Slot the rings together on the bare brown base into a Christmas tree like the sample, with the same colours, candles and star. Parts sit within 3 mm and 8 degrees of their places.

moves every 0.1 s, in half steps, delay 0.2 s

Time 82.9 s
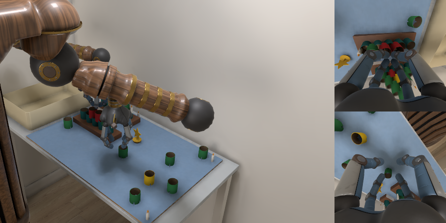C530 R464712535504600498422504562055t500463679i537500679m500538679r463500679e534629464 L427710618485597518401486490013t500516679i516500678m500484679r484500679e338635633

R549520406500476502500 L564502512508500504500
R547524406500476504500 L564504514506500504500
R545526406500476504500 L564508514506500502500e574488493
R543532412500476502500 L564510514506500502500
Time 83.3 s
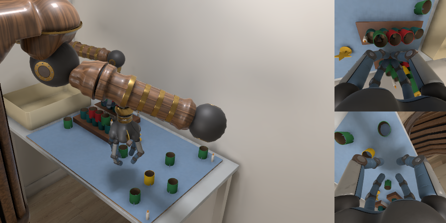C530 R475717514502600499411502546055t500463679i537500679m500538679r463500679e537618438 L442710622481596522402483489013t500516679i516500678m500484679r484500679e355634632

R539538420502478502500 L564510514506500502500
R528546440502484502500 L562514516506502502500
R518548460500490500500 L560520516506502502500
R508538482 L558526516508500502500
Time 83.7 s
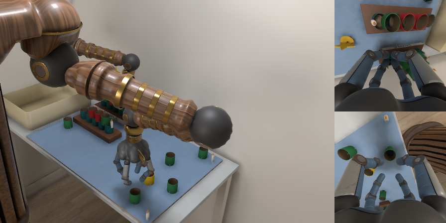C530 R483726497500600501405499531055t500463679i537500679m500538679r463500679e534610419 L457713625478594526403481488013t500516679i516500678m500484679r484500679e371632629

R500524496 L556532514508500502500
L550538512506500502500e566500466
R496502500 L544544510504502502500
L534552508504502500500
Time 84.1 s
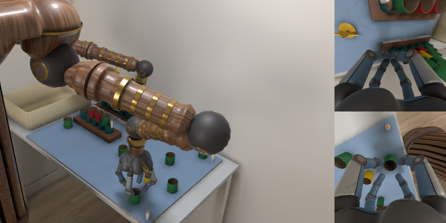C530 R485732495500600500404500529055t500463679i537500679m500538679r463500679e533612417 L469719628475592529403478487013t500516679i516500678m500484679r484500679e383633624

L524560504504500500500
L516560504
L508558502502502498500
R498498500 L502552502
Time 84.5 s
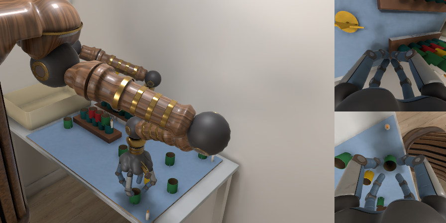C530 R484732495500600500404500529055t500463679i537500679m500538679r463500679e533612417 L477733630473591531404476486013t500516679i516500678m500484679r484500679e396637614

L498546500
L498534500
L496524498
L496516500
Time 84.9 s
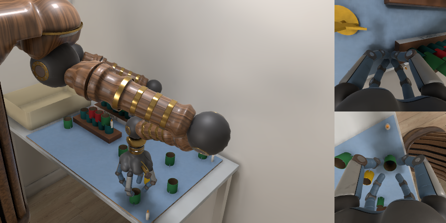C530 R485732495500600500404500529055t500463679i537500679m500538679r463500679e533612418 L477743630474591532404477487013t500516679i516500678m500484679r484500679e398641610

L498512500
L498506500
hold
hold
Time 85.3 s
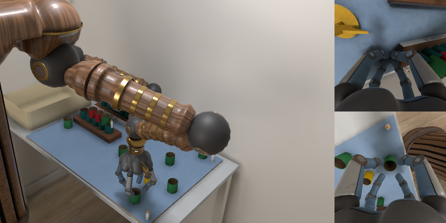C530 R485732495500600500404500529055t500463679i537500679m500538679r463500679e533612418 L478746630474591532404477487013t500516679i516500678m500484679r484500679e399643608

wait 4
R496498502 L496498500
R494498502
hold
L496498498
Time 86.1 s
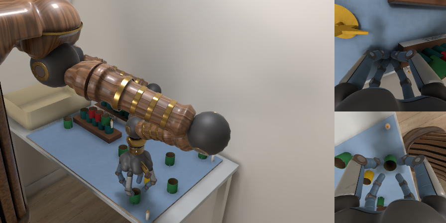C530 R484732495500600500404500529055t500463679i537500679m500538679r463500679e533612418 L477746631474591532403477487013t500516679i516500678m500484679r484500679e398643608

hold
L496498500
L492498504
L488498508
